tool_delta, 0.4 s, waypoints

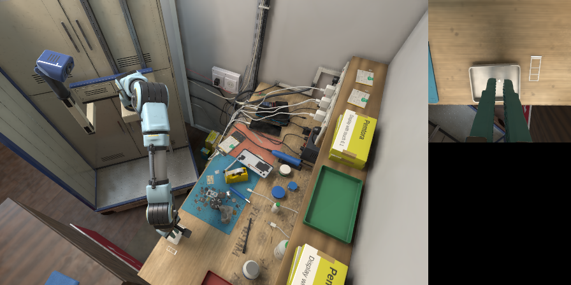R -181 937 229, 1 100 -1, -55 0 -83, 10. Camera 970, -2 82 58, 100 3 0

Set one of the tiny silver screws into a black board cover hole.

R504500515500500500501
